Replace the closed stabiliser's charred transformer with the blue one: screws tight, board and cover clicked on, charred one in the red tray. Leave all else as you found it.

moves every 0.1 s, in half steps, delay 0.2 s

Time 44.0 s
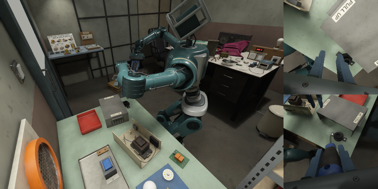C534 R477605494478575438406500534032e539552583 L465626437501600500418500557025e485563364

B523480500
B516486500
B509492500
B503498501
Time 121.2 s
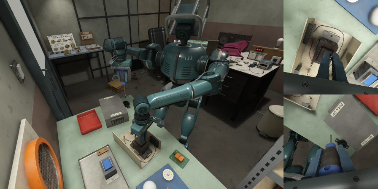C534 R466596432500600500402500521032e439558500 L491636356500600500440500420007e564571371

B501517439
B501519434
B502520429
B502522425
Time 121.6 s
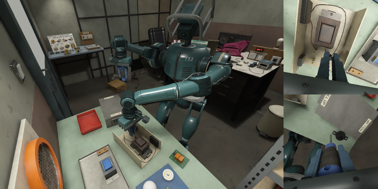C534 R465596447500600500408500538032e452558519 L477636367500600500426500433007e551571369

B502523421
B502523419
B503523419
B503523419
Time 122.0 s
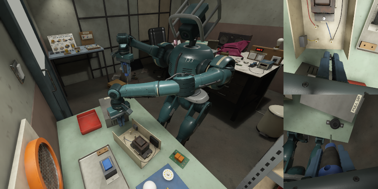C534 R469596466500600500419500559032e473558539 L461636385500600499412500452007e534571370

B502523420
B502523420
B502522424
B502521427
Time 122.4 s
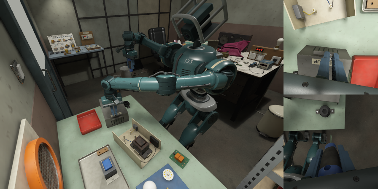C534 R477596483500600500436500577032e498558553 L450636407500600499403500474007e517571375

B501520432
B501518438
B501516444
B501514450
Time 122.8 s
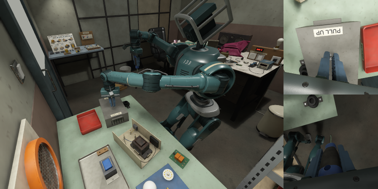C534 R488596496500600500453500588032e523558560 L445636428500600499400500495007e504571382

B501512458
B501510466
B501507474
B500505483
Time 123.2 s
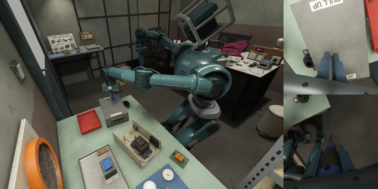C534 R495596504500600500466500594032e539558562 L444636441500600499400500509007e496571388

B500502492
hold
hold
hold
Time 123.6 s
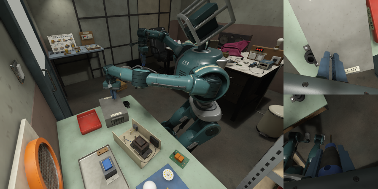C534 R497596505500600500469500595032e542558563 L444636445500600499401500512007e495571390

hold
L498500483500504500500
L497500464500510500500
L493500432500520500500
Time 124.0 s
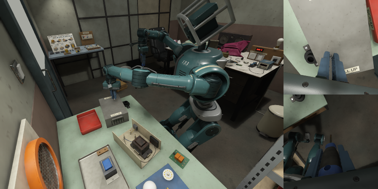C534 R497596505500600500469500595032e542558563 L444636444500600499401500513007e494570388

L489500406501528498500
L488500389501530498500
L487500383500532500500
L488500381500534500500
